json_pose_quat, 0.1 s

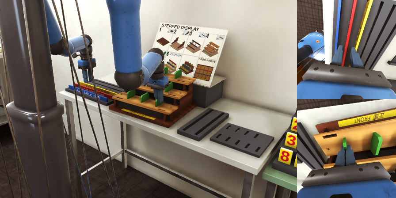R 463 -149 98, 17 -2 -98, 9 100 0, 7. L 542 351 90, 0 0 -100, 98 -18 0, 27. Base. Camera -678 -716 636, 81 44 -39, 48 -88 0
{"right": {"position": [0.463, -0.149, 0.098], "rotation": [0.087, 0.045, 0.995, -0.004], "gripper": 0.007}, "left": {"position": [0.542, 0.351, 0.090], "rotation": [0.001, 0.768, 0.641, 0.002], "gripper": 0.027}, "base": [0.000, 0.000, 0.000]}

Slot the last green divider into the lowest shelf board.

{"right": {"position": [0.463, -0.149, 0.099], "gripper": 0.028}, "left": {"position": [0.544, 0.352, 0.072], "rotation": [0.001, 0.765, 0.644, 0.001]}}
